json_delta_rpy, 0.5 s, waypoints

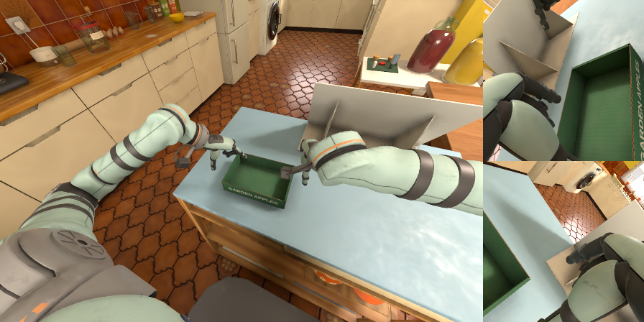R 477 46 166, 14 5 -99, 94 32 14, 61, tips 12 -11 103, 13 89 104, 5 36 63. L 427 246 138, 8 -8 -99, -68 72 -11, 60, tips 13 10 103, 13 -89 104, 5 -36 63. Base. Camera 144 40 544, 56 33 -76, 44 -90 -6

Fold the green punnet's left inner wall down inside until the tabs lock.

{"right": {"position": {"x": 0.8, "y": -0.8, "z": -1.6}, "rotation": {"roll": 0.0, "pitch": 0.1, "yaw": -0.1}, "thumb": {"thumb_x": 0.2, "thumb_y": 0.1, "thumb_z": -0.1}, "index": {"index_x": 0.0, "index_y": -0.1, "index_z": 0.0}, "middle": {"middle_x": -0.1, "middle_y": -0.2, "middle_z": 0.2}}, "left": {"position": {"x": -9.6, "y": 10.0, "z": 5.7}, "rotation": {"roll": -1.3, "pitch": -1.2, "yaw": 3.0}, "grip": 0.75, "thumb": {"thumb_x": -0.1, "thumb_y": 0.8, "thumb_z": 0.0}, "index": {"index_x": 0.0, "index_y": 0.2, "index_z": 0.5}, "middle": {"middle_x": 0.0, "middle_y": -0.1, "middle_z": 0.0}}, "base": {"forward": 0.0, "left": -0.1, "turn_left": 0.0}}
